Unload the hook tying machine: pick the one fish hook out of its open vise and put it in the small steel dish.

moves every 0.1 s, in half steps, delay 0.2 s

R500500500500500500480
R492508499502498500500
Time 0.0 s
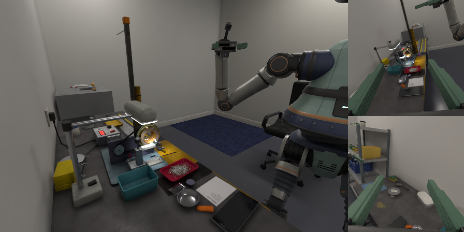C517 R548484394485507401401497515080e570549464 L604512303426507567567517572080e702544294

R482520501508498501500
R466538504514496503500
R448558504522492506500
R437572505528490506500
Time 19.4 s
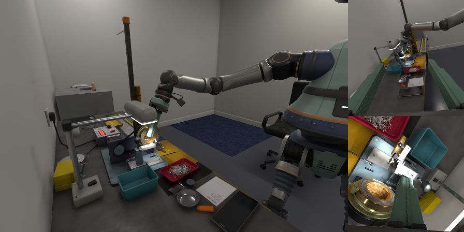C517 R478564389465588468467457416000e551525454 L604512303426507567567517572080e702544294

R550520415507478519500
R550532417507480515500
R550540419507482513500
R550550425507482511500
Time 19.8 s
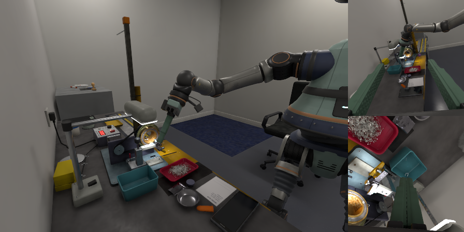C517 R490566368457584466492459409000e551529449 L604512303426507567567517572080e702544294

R549560435508486507500e511538457
R548568441508488503500
R541572455508490501500
R537570467506494498500
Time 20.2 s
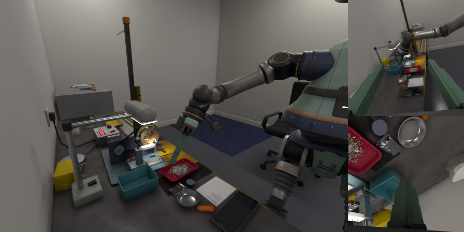C517 R500576355456583466503464407000e554537440 L604512303426507567567517572080e702544294

R527556482504496498500
R519540493502498498500
R508520499
hold
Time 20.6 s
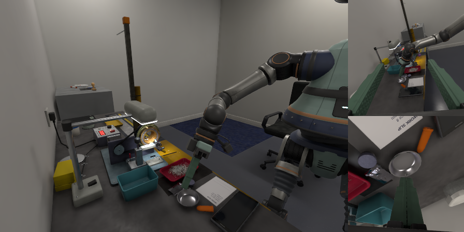C517 R507590348458585468508468406000e556542436 L604512303426507567567517572080e702544294

hold
R498506496
R495514492
R495520492
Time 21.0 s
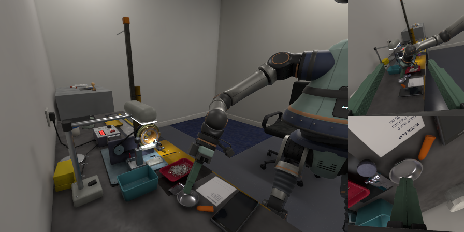C517 R508592348458585468507468406000e556542435 L604512303426507567567517572080e702544294

R496522496
R500518498
R500512498
hold
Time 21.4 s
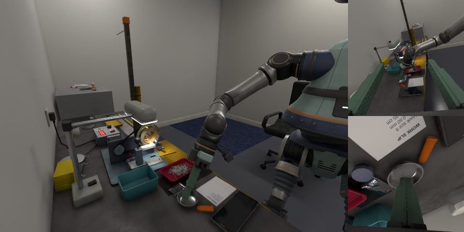C517 R507596347458585468507468406000e557543433 L604512303426507567567517572080e702544294

hold
hold
R500500502500500500507
hold
hold
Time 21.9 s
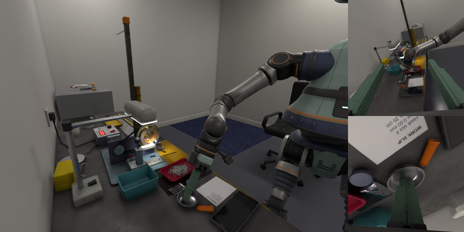C517 R507597346458585467508468406000e557543433 L604512303426507567567517572080e702544294

hold
R500498500
R500490500
R502478500
R504468502
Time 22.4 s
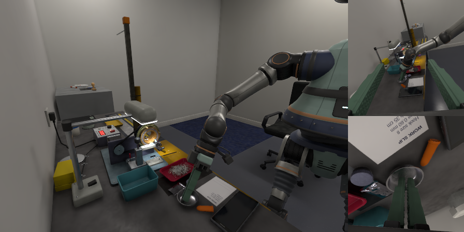C517 R507596347458585468508468406004e557543434 L604512303426507567567517572080e702544294

R506462504
R510460507
R511462509500500500532
R513464511e497494512
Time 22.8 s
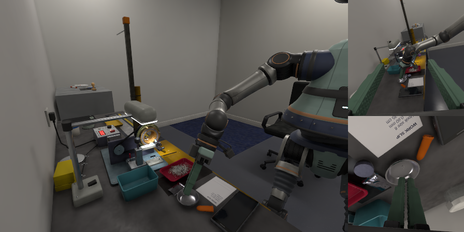C517 R508589348458585467507467406004e555541436 L604512303426507567567517572080e702544294

R511470509e499496510
R510480507
R506488504
R502494502
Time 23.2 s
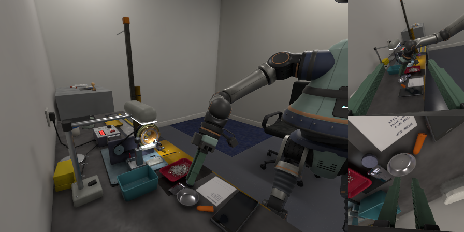C517 R511582350458585467507467406029e555539438 L604512303426507567567517572080e702544294

hold
R500500500
hold
hold
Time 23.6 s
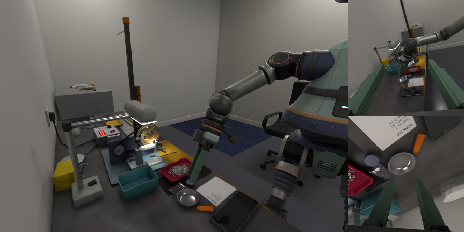C517 R511581350458585467507467406036e555539438 L604512303426507567567517572080e702544294

hold
hold
hold
hold
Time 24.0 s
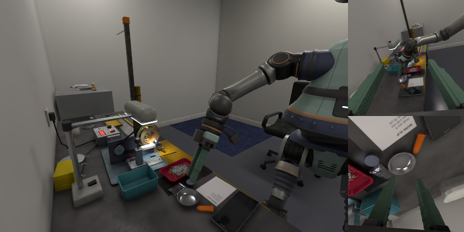C517 R511581350458585467507467406036e555539438 L604512303426507567567517572080e702544294

hold
hold
hold
hold
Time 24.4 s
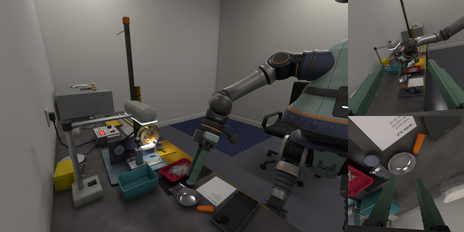C517 R511581350458585467507467406036e555539438 L604512303426507567567517572080e702544294

done
